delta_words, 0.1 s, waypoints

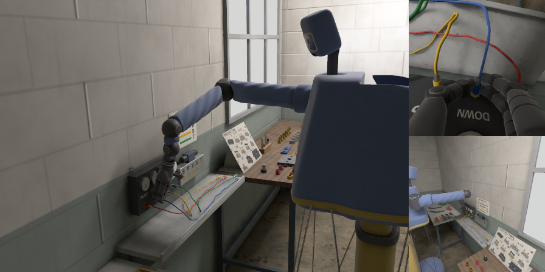R -236 704 1652, -26 96 12, -34 3 -94, 8, tips 0 -15 176, 15 15 178, -15 16 178. Base. Camera 841, -1 24 97, 100 4 0

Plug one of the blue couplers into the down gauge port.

R left 10 away 4 tipaway 0 close 8t500534480i500474487m500473487 B500500500
